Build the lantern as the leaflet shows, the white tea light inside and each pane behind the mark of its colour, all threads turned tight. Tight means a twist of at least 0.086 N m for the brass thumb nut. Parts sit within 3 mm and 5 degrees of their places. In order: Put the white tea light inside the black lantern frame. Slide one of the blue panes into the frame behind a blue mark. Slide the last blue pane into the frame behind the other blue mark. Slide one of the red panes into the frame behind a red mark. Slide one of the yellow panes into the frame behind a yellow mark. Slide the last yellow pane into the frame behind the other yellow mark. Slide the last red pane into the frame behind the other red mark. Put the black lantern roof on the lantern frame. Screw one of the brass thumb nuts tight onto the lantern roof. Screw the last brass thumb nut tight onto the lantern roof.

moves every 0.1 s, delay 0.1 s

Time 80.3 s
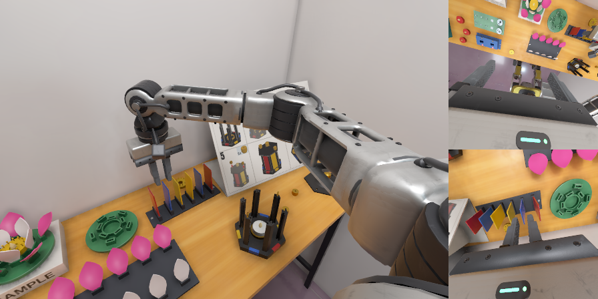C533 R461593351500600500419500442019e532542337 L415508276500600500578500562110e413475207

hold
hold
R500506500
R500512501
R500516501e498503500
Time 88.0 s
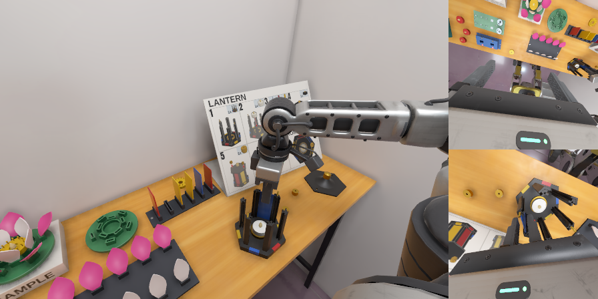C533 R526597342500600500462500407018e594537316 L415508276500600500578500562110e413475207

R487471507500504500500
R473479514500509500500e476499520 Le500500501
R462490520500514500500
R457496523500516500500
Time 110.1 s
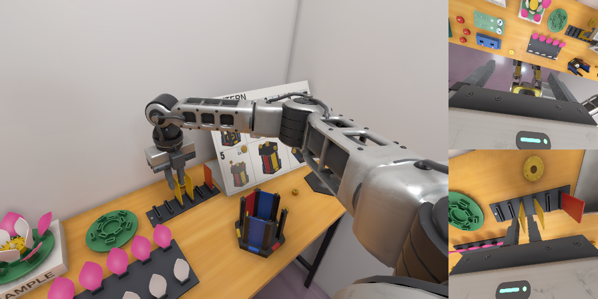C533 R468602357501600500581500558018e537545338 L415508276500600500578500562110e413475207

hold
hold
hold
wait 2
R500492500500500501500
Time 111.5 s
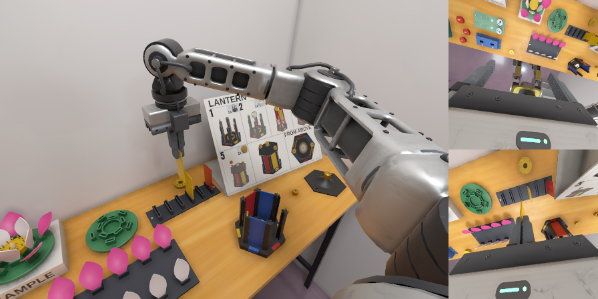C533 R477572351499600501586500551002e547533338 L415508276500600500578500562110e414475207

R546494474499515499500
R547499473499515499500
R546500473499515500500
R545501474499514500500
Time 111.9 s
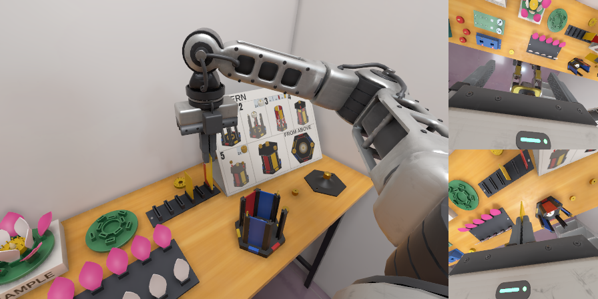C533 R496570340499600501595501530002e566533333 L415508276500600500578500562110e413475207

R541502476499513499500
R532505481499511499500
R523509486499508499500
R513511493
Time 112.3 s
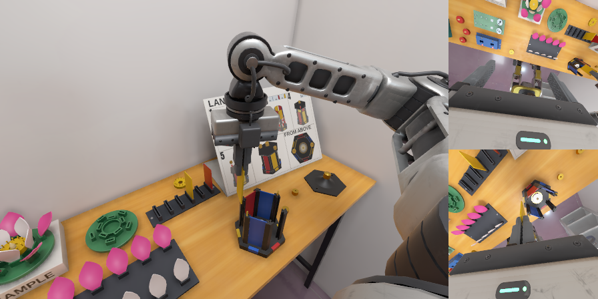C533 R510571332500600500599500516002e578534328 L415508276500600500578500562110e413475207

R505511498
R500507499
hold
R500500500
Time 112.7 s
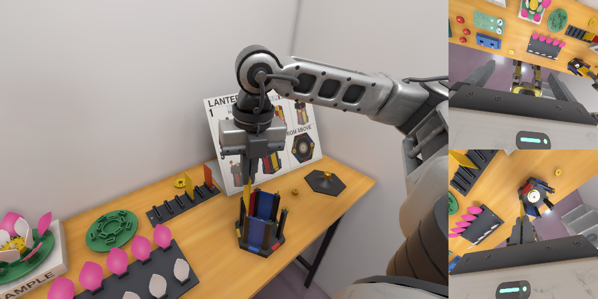C533 R512575330500600500599500514002e582535326 L415508276500600500578500562110e413475207

hold
hold
hold
R499502502500501500500
R499504503500502500500
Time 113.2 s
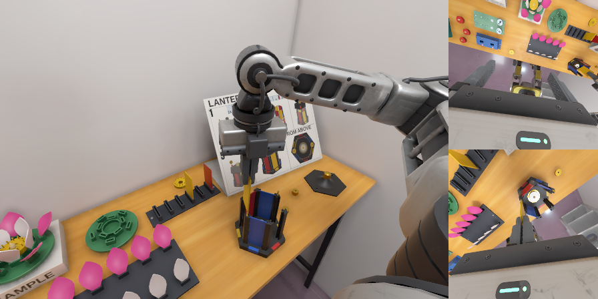C533 R512575331500600500599500513002e582535326 L415508276500600500578500562110e413475207

R499504502
R499503500
R500504500
R500504500
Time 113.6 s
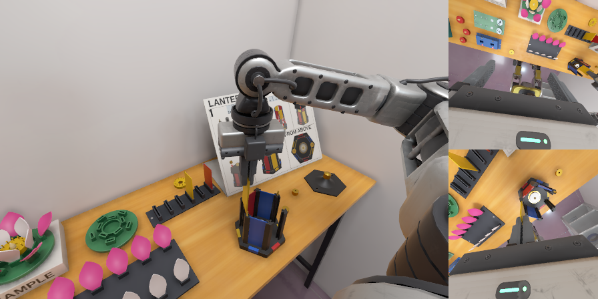C533 R511577331500600500599500512002e582536326 L415508276500600500578500562110e413475207

hold
hold
hold
R500506500
R500513500
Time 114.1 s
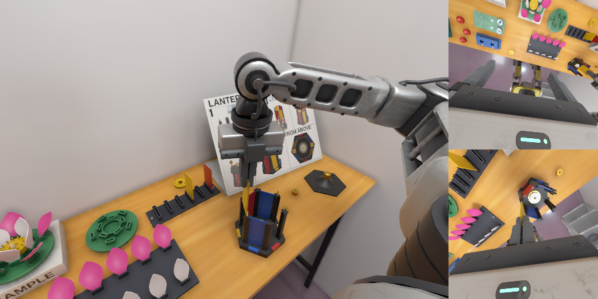C533 R512578331500600499599500512002e582536326 L415508276500600500578500562110e413475207

R500522500
R500528500
R500531500e503502499
R500530500
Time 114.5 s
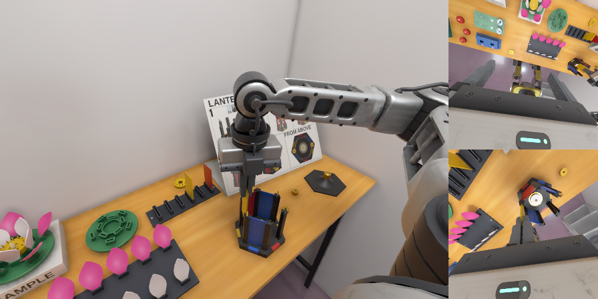C533 R511586331500600500599500512002e583538325 L415508276500600500578500562110e413475207

R500525500
R500520500
R500514500
R500509500
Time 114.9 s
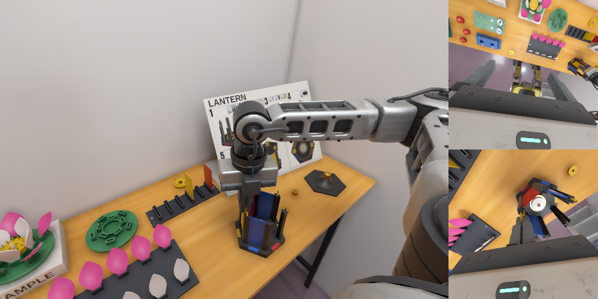C533 R512598331500600500599500512002e583539325 L415508276500600500578500562110e413475207

R500505500
hold
hold
R500500500500500500516
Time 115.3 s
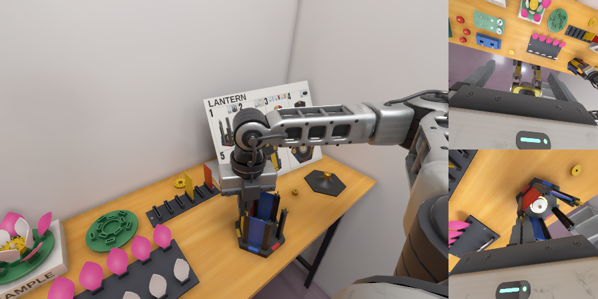C533 R512600331500600500599500512002e583540325 L415508276500600500578500562110e413475207

hold
hold
hold
hold
hold
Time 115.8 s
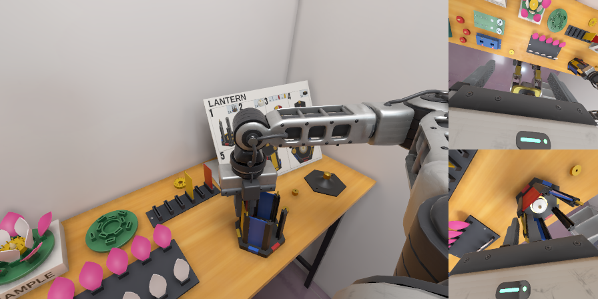C533 R512600331500600500599500512018e583540325 L415508276500600500578500562110e413475207

R500492500
R499483501
R492474507500497500500
R483471514500494500500
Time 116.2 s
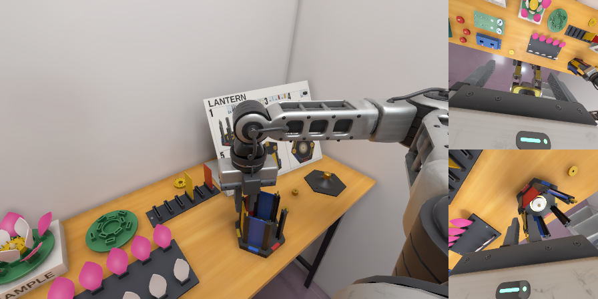C533 R510593332500600500599500514018e582539326 L415508276500600500578500562110e413475207

R472480523500490500500
R463492530500486500500
R459498533500484500500
R458499533501483500500
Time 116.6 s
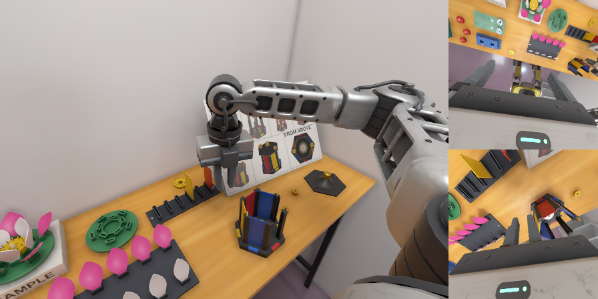C533 R496588344500600499595500532018e567539334 L415508276500600500578500562110e413475207

R458499533501484500500
R460501533501484500500e456497509
R465510529501486501500
R472521523501489501500
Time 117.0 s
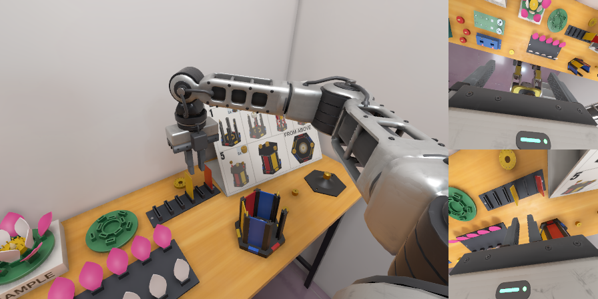C533 R479589358500600500585500553018e548539338 L415508276500600500578500562110e413475207

R484529513500494500500
R494530505
R500524501
R501515501501500501500
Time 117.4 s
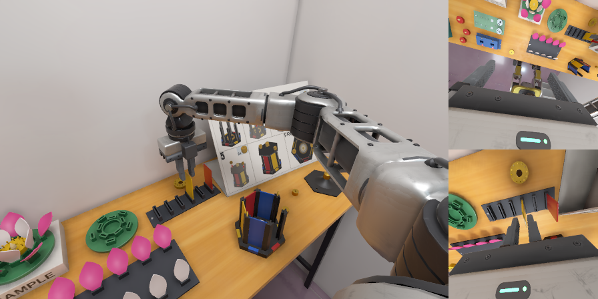C533 R475601361500600499581500558018e542544338 L415508276500600500578500562110e413475207

R500507500
R500503500
hold
hold
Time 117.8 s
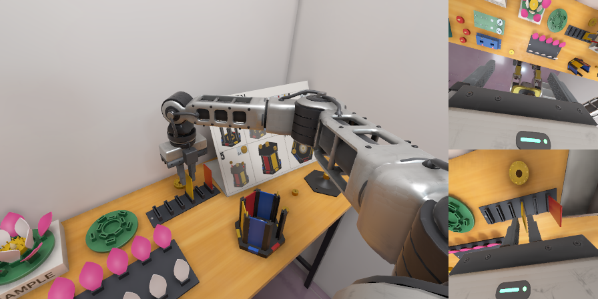C533 R475603362500600500581500558018e543544338 L415508276500600500578500562110e413475207

R500500500500500500482
hold
hold
hold
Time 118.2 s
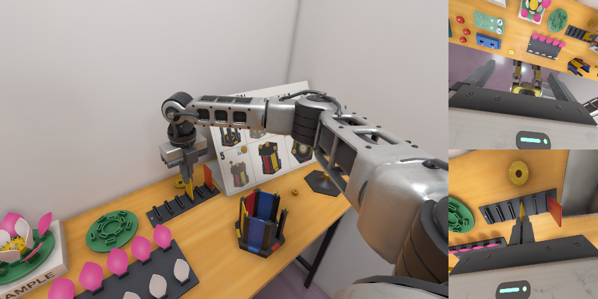C533 R475603362500600500581500558002e543544338 L415508276500600500578500562110e413475207

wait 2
R500492500
R500484500
R500474500
R501466500
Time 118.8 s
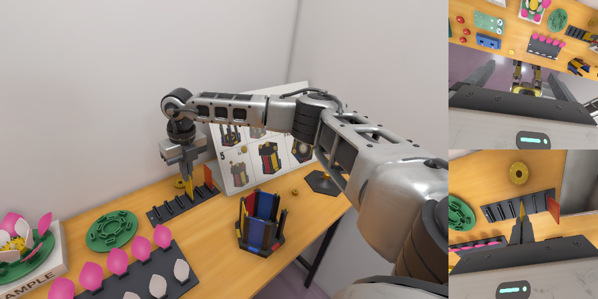C533 R475598362500600500581500558002e543542338 L415508276500600500578500562110e413475207

R503457499
R506454497
R516457493500503499500
R527464488500506499500
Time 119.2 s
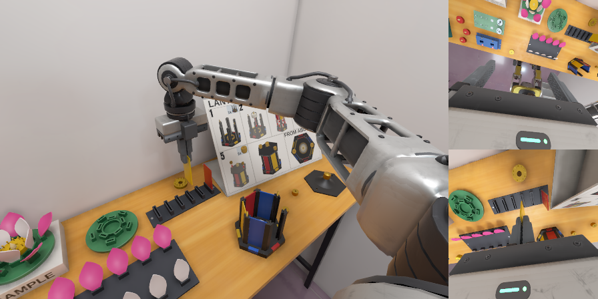C533 R477580361500600500582500558002e546535338 L415508276500600500578500562110e413475207

R536477483500509500500
R542488480499511500500
R545496479499512499500
R545499480499512500500
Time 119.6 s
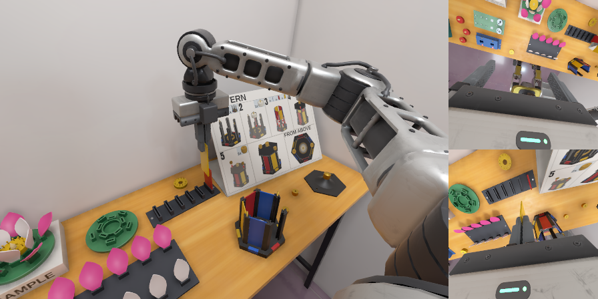C533 R493571353500600500589500545002e563533335 L415508276500600500578500562110e413475207

R546501479499511500500
R546501479499511499500
R546501479499511499500
R545501479500511500500
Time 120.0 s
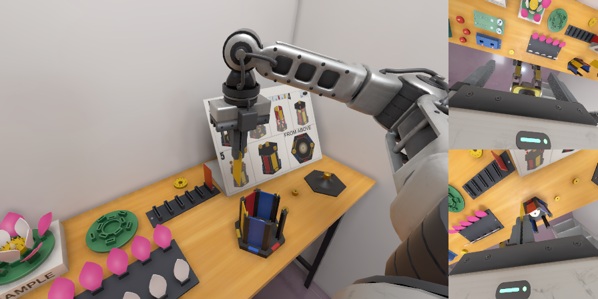C533 R510571345500600500595500532002e578534328 L415508276500600500578500562110e413475207

R541500480500510500500
R536501483499509500500
R528505487499507499500
R519509491500505500500
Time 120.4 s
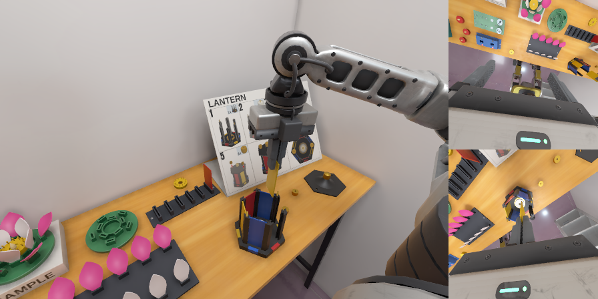C533 R530571335500600500599500515002e597535313 L415508276500600500578500562110e413475207

R510510496
R503510499
R500506500
hold
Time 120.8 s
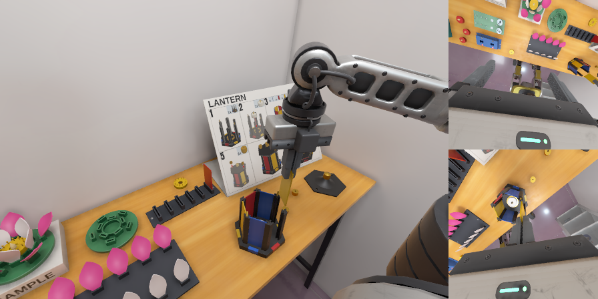C533 R533575334500600500599500512002e600535309 L415508276500600500578500562110e413475207

R500500500
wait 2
R500501500
R499503500500501500500
R499504500
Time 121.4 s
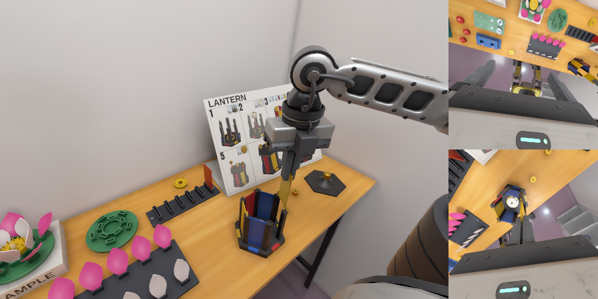C533 R533576334500600500599500512002e600535309 L415508276500600500578500562110e413475207

R500503500
R500503500
R500503500
R500502500
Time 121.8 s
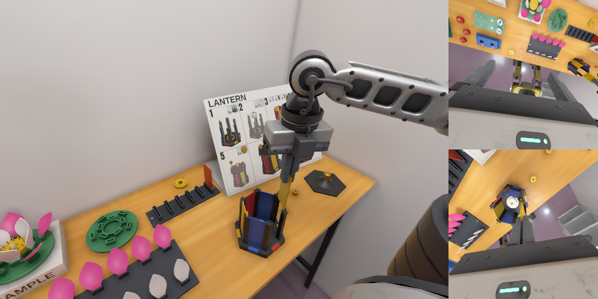C533 R533577334500600500599500511002e600535309 L415508276500600500578500562110e413475207

hold
hold
R500506500
R500513500
R500522500
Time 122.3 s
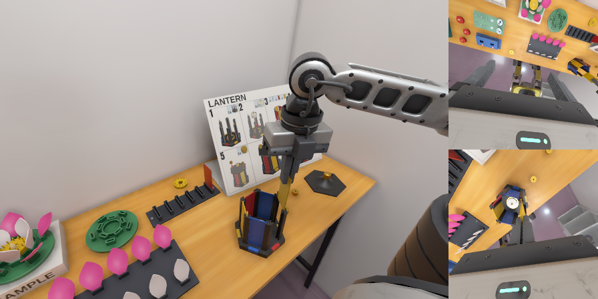C533 R533579334500600500599500511002e600535308 L415508276500600500578500562110e413475207

R500528500
R500531500
R500530500
R500525500
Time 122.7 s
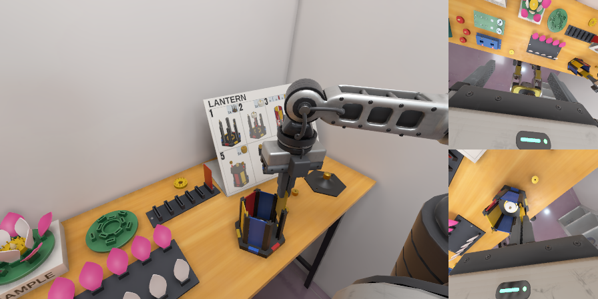C533 R533592334500600500599500511002e601535308 L415508276500600500578500562110e413475207

R500520500
R500514500
R500509500
R500504500
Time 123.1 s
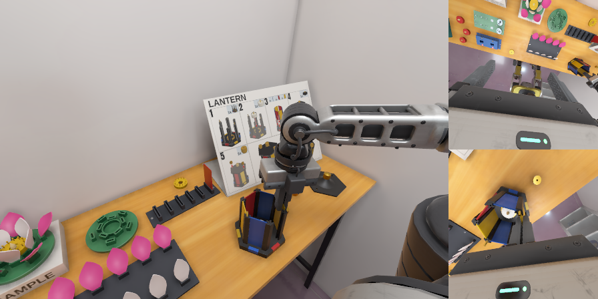C533 R533600334500600500599500511002e600535308 L415508276500600500578500562110e413475207

hold
hold
R500500500500500500516
hold
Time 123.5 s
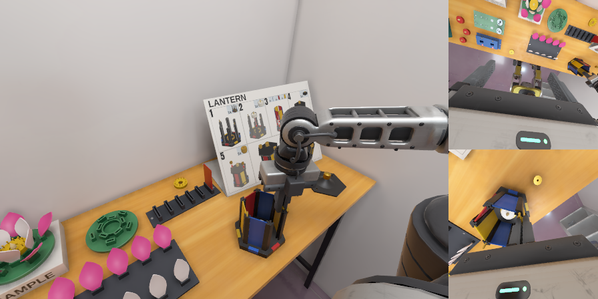C533 R533600334500600500599500511003e600535308 L415508276500600500578500562110e413475207

hold
hold
hold
hold
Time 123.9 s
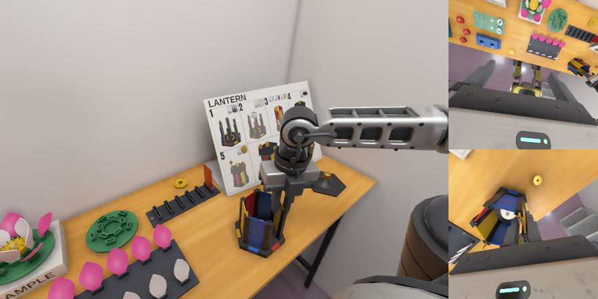C533 R533600334500600500599500511018e600535308 L415508276500600500578500562110e413475207

R500492499
R499483501500499500500
R493475506500497499500
R484471513501495499500
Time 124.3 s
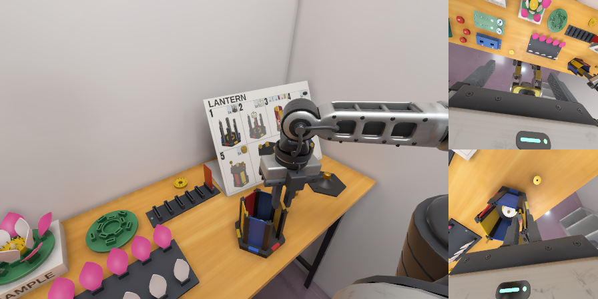C533 R532594335500600500599500513018e600535309 L415508276500600500578500562110e413475207

R472480523502492500500
R464492530503488501500
R460498534503487501500e463501532 Le500501500
R459499534503487501500
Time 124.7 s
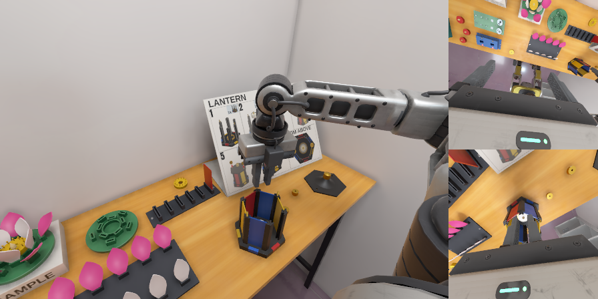C533 R518588347499600503596500529018e587537322 L415508276500600500578500562110e413475207

R458499535504487501500
R459501534503486501500
R459500534503486502500
R460502533503487502500
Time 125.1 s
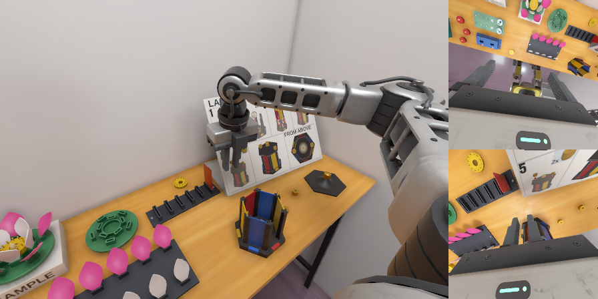C533 R500588362496600507588500548018e569537332 L415508276500600500578500562110e413475207

R465511528503489502500
R473522522503491502500
R485529513
R496530505
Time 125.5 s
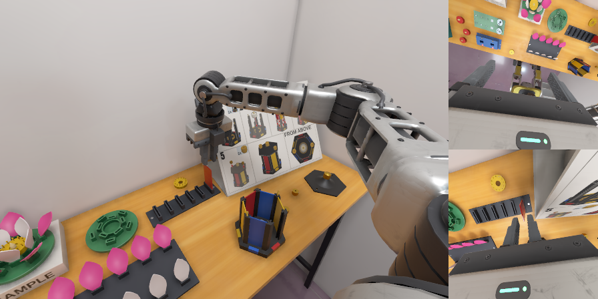C533 R488595371493599510581500559018e558540336 L415508276500600500578500562110e413475207

R500523500
R501515500
R500507500
hold
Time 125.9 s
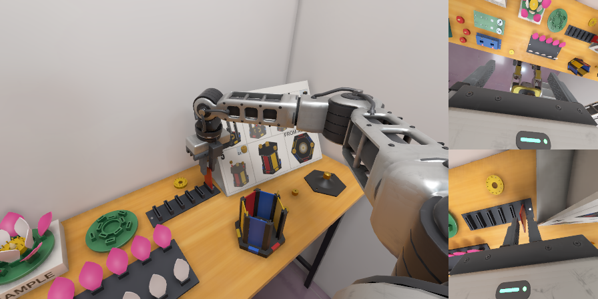C533 R488602371493599510581500559018e557543336 L415508276500600500578500562110e413475207

hold
R501500500500500500482
hold
R500500500
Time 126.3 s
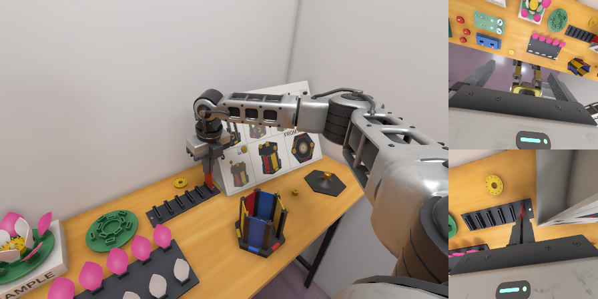C533 R488602372493599510581500558002e558543336 L415508276500600500578500562110e413475207

hold
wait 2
R500492500
R500482500
R500470500e501485501
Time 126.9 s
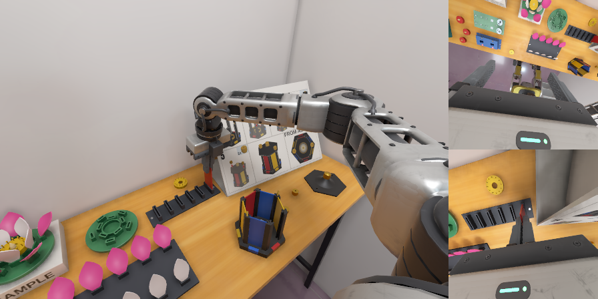C533 R488599371493599510581500558002e558542336 L415508276500600500578500562110e413475207

R500460499
R503452496
R507451492500501500500
R513460486500510500500
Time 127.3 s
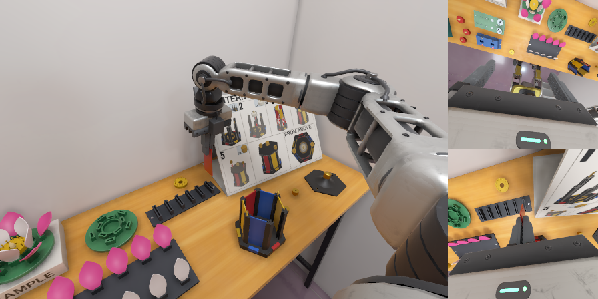C533 R490579370493599511581500558002e559534336 L415507276500600500578500562110e414475207

R518472480499521500500
R522483475499529500500
R526491471500532499500
R529497467500534499500
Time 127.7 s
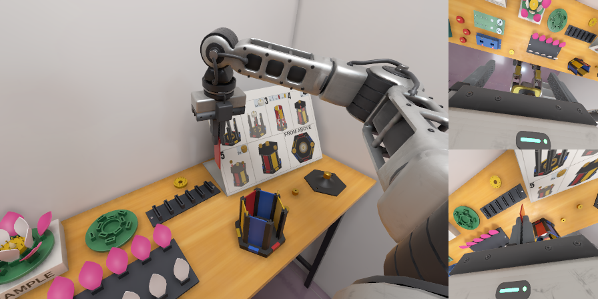C533 R499570359498599512597500523002e568532333 L415507276500600500578500562110e413475207

R531499465499535500500
R532500465499534500500
R531501464499534500500
R531501464499535500500
